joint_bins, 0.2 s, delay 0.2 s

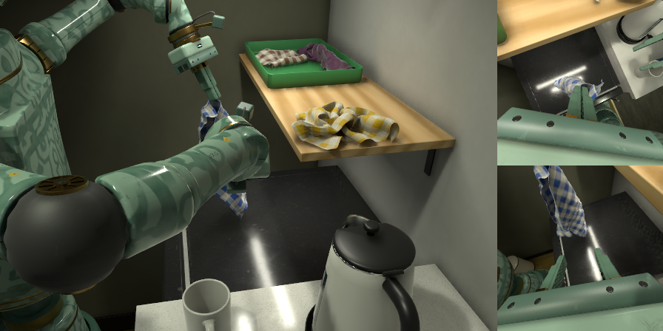R joints 105 52 -107 110 -67 44 -54, 461 -94 278, 11 74 -66, 99 -14 0, 53. L joints 125 46 -104 119 118 -76 -123, 456 125 366, 37 -28 -89, -62 -79 -1, 2. Torso joints 405. Base. Camera 348 -768 679, 18 86 -48, 98 -21 -1

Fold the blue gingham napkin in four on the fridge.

112 112 138 108 139 145 90 132 128 128 128 128 128 128 128 7 128 128 128 128
